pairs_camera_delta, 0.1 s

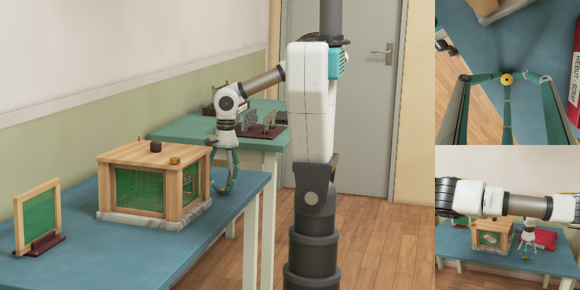R 23 146 2186, -1 97 22, -30 -22 93, 22, tips 0 -19 199, 15 8 199, -14 8 199. Base. Camera 1407, 2 -97 -22

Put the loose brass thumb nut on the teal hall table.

position x=+0 y=-2 z=+0 grip=-1 thumb thumb_x=+0 thumb_y=-1 thumb_z=+0 index index_x=+1 index_y=+1 index_z=+0 middle middle_x=-1 middle_y=+0 middle_z=+0 | base forward=+0 left=+0 turn_left=+0.0
